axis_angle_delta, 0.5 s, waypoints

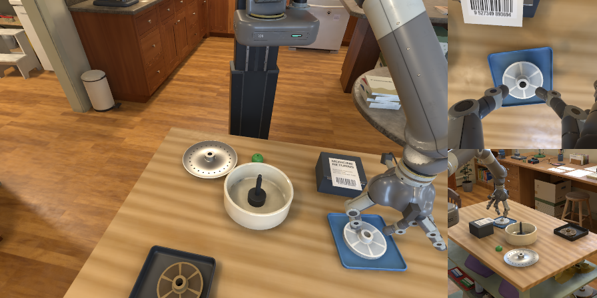R 746 172 73, 0 0 -100, 26 97 0, 49, tips 0 -38 176, 30 124 157, 0 35 178, -30 125 157. Base. Camera 1043 -203 594, -75 4 -66, 5 100 0

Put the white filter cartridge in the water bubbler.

position: 0.0 0.2 -1.2; rotation: 0.99 -0.08 0.10 0.3; gripper: 4.3; thumb: 0.0 0.4 0.0; index: 0.0 -0.1 0.1; middle: 0.0 -0.5 0.0; ring: 0.0 0.0 0.0
base: 0.0 0.0 0.0
